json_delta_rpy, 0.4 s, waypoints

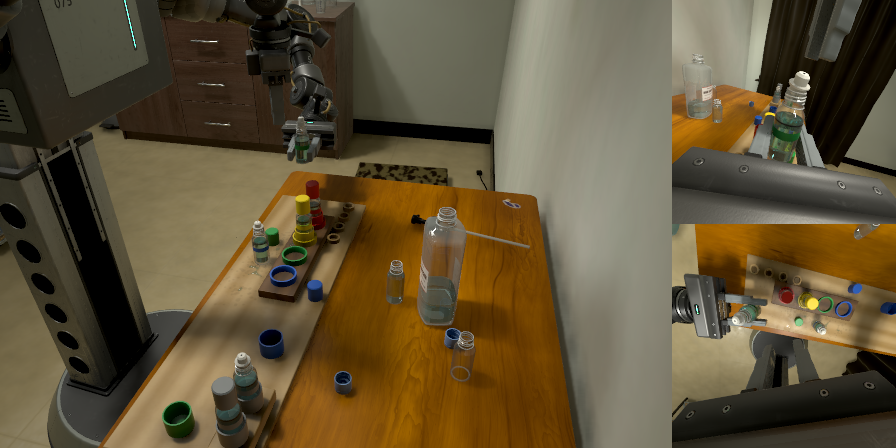R 424 62 261, 0 0 -100, 47 -88 0, 27. L 442 115 159, 17 -98 0, -98 -17 0, 29. Base. Camera 794 -728 590, -26 79 -55, 95 31 -2

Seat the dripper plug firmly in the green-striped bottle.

{"right": {"position": {"x": 14.6, "y": 68.8, "z": -5.7}, "rotation": {"roll": -0.2, "pitch": 0.1, "yaw": -5.5}}, "left": {"position": {"x": 0.2, "y": 0.2, "z": 0.0}, "grip": 0.17}}
